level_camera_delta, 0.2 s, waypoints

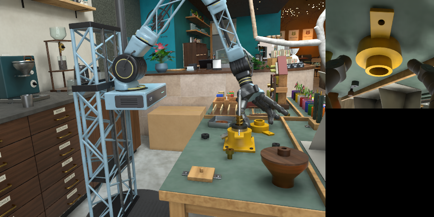R 408 309 1036, 16 87 -48, 96 -2 28, 95, tips 0 -60 176, 30 125 157, 0 58 178, -30 124 157. Camera 349, -1 21 98, 100 6 0

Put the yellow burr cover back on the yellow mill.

R500510500500500500501t500500500i500500500m500500500r500500500
